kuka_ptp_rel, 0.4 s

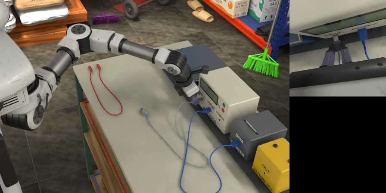R joints -36 100 94 97 102 69 129, 848 -138 60, 43 -8 -90, -25 -97 -3, 17. Torso joints 566. Base. Camera -3 -925 999, 48 62 -63, 79 -61 0

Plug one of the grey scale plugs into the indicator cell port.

PTP_REL {A1 1.80, A2 -0.70, A3 0.01, A4 -3.28, A5 -0.03, A6 0.06, A7 1.62}
GRIP(0.0)
SET_torso({t1 1.6})
